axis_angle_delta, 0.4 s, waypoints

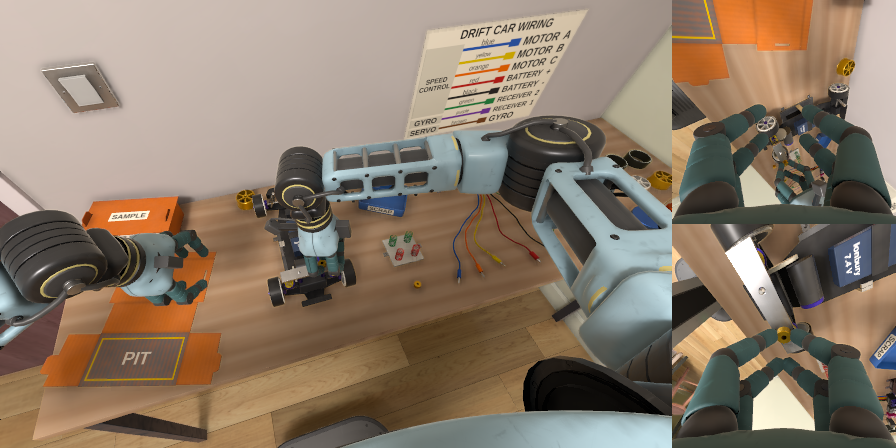R 417 -101 136, -8 -16 -98, 91 -42 0, 11, tips 19 -13 130, 19 14 130, -19 4 131, -19 -7 131. L 436 134 202, 37 -27 -89, 87 -23 43, 36, tips 19 26 131, 19 -26 131, -19 -26 131, -19 26 131. Base. Head -17 53. Camera 126 -21 657, 58 -18 -80, -29 -96 0

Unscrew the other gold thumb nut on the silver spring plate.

right position: 1.7 0.1 0.0; rotation: 0.00 0.00 1.00 62.0; gripper: 0.0; thumb: 0.0 0.8 -0.2; index: 0.0 -1.2 -0.5; middle: 0.0 -1.3 -0.6; ring: 0.0 1.2 -0.5
left position: 0.0 0.0 0.0; rotation: 0.98 -0.18 -0.05 0.1; gripper: 3.6; thumb: 0.0 0.0 0.0; index: 0.0 0.0 0.0; middle: 0.0 0.0 0.0; ring: 0.0 0.0 0.0
